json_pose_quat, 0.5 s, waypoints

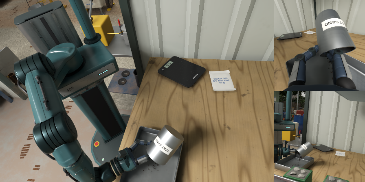R 491 124 106, 0 100 -1, 100 0 0, 0, tips 0 -6 121, 10 6 123, -10 6 123. Camera 724 59 704, -62 19 -76, 48 86 -18
{"arm": {"position": [0.491, 0.124, 0.106], "rotation": [0.500, -0.500, -0.502, -0.498], "gripper": 0.000, "thumb": [0.000, -0.006, 0.121], "index": [0.010, 0.006, 0.123], "middle": [-0.010, 0.006, 0.123]}}

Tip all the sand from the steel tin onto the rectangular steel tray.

{"arm": {"position": [0.492, 0.113, 0.153], "rotation": [0.572, -0.418, -0.419, -0.568], "thumb": [0.000, 0.014, 0.109], "index": [0.010, -0.015, 0.111], "middle": [-0.010, -0.012, 0.113]}}
